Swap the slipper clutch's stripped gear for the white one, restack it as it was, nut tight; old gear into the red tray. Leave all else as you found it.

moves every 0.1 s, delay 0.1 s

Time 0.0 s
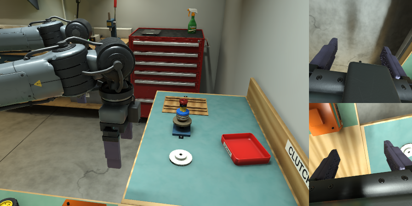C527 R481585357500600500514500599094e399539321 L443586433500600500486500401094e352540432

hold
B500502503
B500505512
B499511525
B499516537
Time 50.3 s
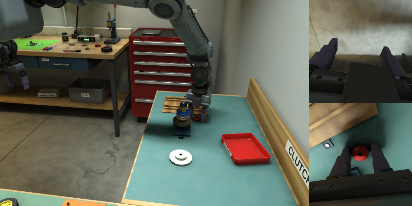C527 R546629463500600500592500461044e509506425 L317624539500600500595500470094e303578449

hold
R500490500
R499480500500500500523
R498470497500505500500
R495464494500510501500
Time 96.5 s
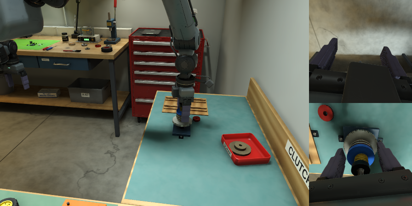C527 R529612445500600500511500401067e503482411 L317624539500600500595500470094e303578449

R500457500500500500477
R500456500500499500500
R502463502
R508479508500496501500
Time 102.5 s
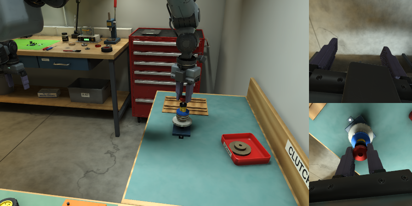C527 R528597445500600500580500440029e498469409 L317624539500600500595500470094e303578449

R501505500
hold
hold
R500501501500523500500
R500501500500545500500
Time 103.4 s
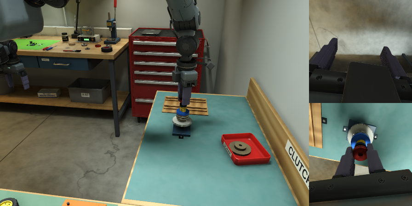C527 R528598445500600500509500400029e497473405 L317624539500600500595500470094e303577449

R500500500500553500500
R500500500500553500500
R500500500500552500500
R500500500500551500500e498508493
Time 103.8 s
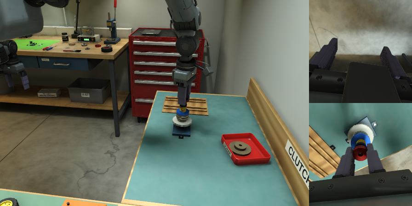C527 R528598445500600500442500418029e497475403 L317624539500600500595500470094e303578449

R500500500500551500500
R500500500500552500500
R500500500500552500500
R500500500500552500500
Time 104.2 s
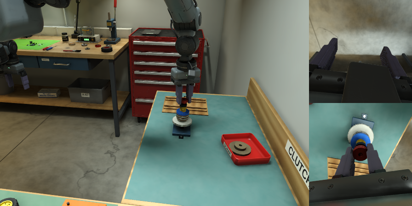C527 R528598445500600500401500484029e496478401 L317624539500600500595500470094e303578449

R501500500500552500500e498509492
R501499500501552500500
R501499500501552500500
R501499500500551500500
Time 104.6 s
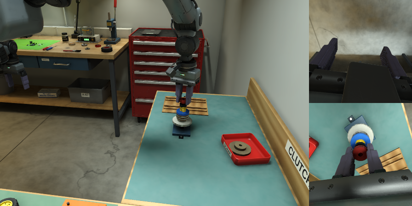C527 R528598445500600500420500560029e496481398 L317624539500600500595500470094e303578449

R501499500500552500500
R501499500501548500512
R501499499500530500500
R501499499500510500500
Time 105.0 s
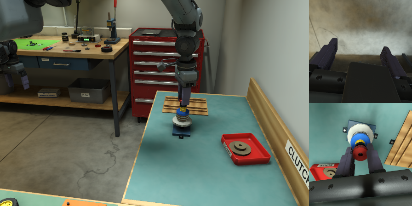C527 R528598445500600500484500599029e495483397 L317624539500600500595500470094e303578449

hold
hold
hold
hold
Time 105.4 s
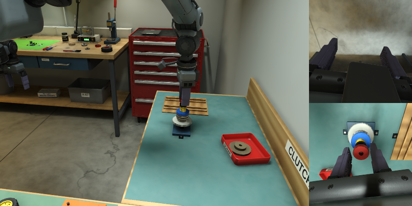C527 R529598445500600500493500600041e495483396 L317624539500600500595500470094e303578449

hold
R500500500500478500500
R500500500500456500500e500496501
R500500500500450500500
R500500500500450500500
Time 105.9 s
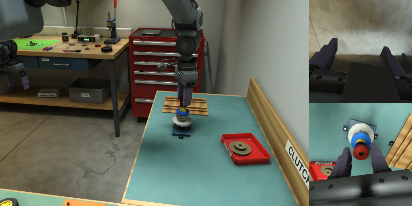C527 R529598445500600500452500588041e495482397 L317624539500600500595500470094e303578449

R500500501500449500500
R500500501500449500500
R500500500500449500500e501496503
R500500500500450500500
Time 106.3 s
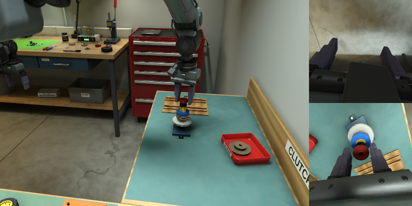C527 R529598445500600500407500538041e496479399 L317624539500600500595500470094e303578449

R500500500500450500500
R499500500500449500500
R500500500500449500500
R500500500500449499500
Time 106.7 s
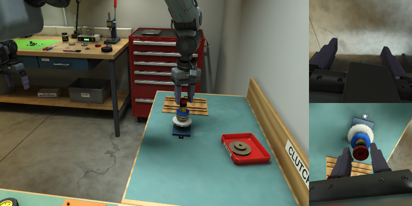C527 R528598445500600500412500452041e497476402 L317624539500600500595500470094e303578449

R500500500500449499500e500495503
R500500500500449500500
R500500500500450500500
R500500499500449500500
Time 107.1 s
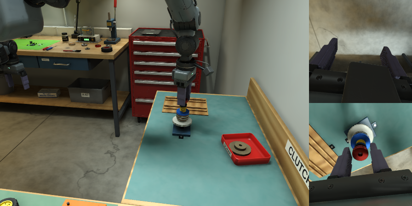C527 R528598445500600500462500407041e497474404 L317624538500600500595500470094e303578449

R500500500500449500500
R500500500500449500500
R500500501500449500500e501496505
R500500500500450500500
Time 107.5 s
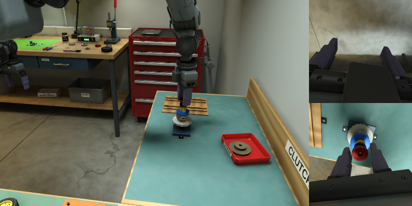C527 R529598445500600500548500412041e498471408 L317624539500600500595500470094e303578449

R500500500500450500500
R500500500500449500500
R500500500500449500500
R500500500500449500500
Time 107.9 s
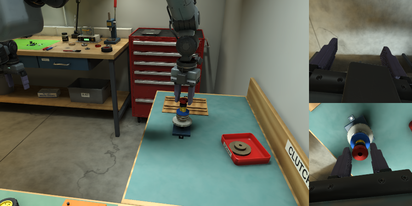C527 R528598445500600500596500472041e498468411 L317624539500600500595500470094e303578449

R500500500500449500500e501495506
R500500500500450500500
R500500500500450500500
R500500500500453500500
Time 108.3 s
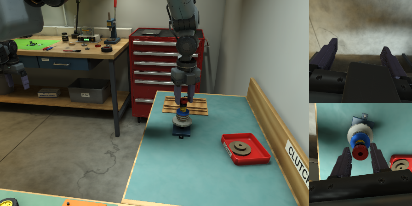C527 R528598445500600500588500547041e499465415 L317624539500600500595500470094e303578449

R500500500500471500500
R500500500500490500500
hold
R500500500500500500460
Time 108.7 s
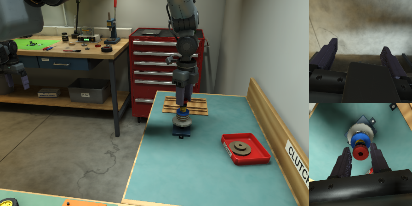C527 R528598445500600500565500576041e499464417 L317624539500600500595500470094e303578449

hold
hold
hold
hold
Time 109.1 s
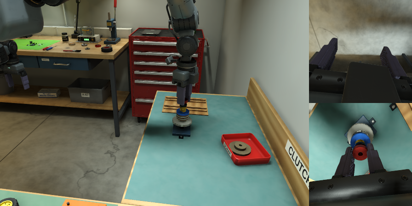C527 R529598445500600500565500576029e499464417 L317624539500600500595500470094e303578449

hold
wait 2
R500500500500522500500
R500500500500544500500
R500500500500550500500
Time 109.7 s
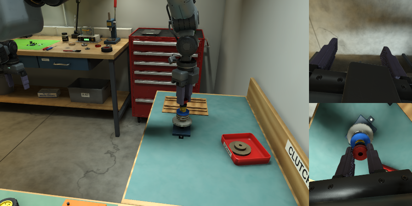C527 R528598445500600500587500550029e499465415 L317624539500600500595500470094e303578449

R500500500500551500500e498507488
R500500500500551500500
R500500500500551500500
R500500500500551500500
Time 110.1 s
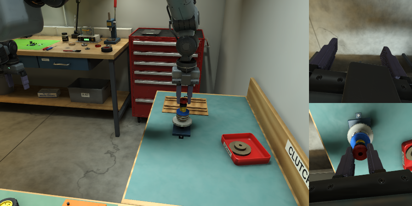C527 R528598445500600500597500474029e498468411 L317624539500600500595500470094e303578449

R500500500501551500500
R501500500500551500500
R501500500500551500500e498508489
R501500500500551500500
